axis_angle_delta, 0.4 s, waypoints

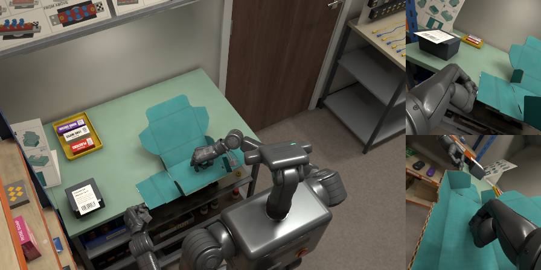R 473 -7 875, 8 25 -97, 27 93 26, 0, tips 21 44 80, 17 49 124, 6 44 74, -10 40 66, -22 39 59. L 408 271 886, 50 -68 -53, -82 -57 -5, 0, tips 21 -44 80, 17 -48 124, 6 -44 75, -10 -40 66, -22 -39 60. Base. Camera -395 459 2360, 54 -30 -78, -47 -88 2

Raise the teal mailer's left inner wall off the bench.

right position: -0.2 -0.1 -1.3; rotation: -0.88 0.47 -0.03 1.1; thumb: 0.0 0.0 0.0; index: -0.1 0.1 0.1; middle: 0.0 -0.1 0.1; ring: 0.0 0.0 0.0; little: 0.0 0.0 0.0
left position: -0.4 -2.6 -4.4; rotation: -0.62 0.18 0.76 5.7; thumb: 0.1 0.0 0.0; index: 0.0 0.0 0.0; middle: 0.0 0.0 0.0; ring: 0.0 0.0 0.0; little: 0.0 0.0 0.0
base: 0.0 0.0 0.0
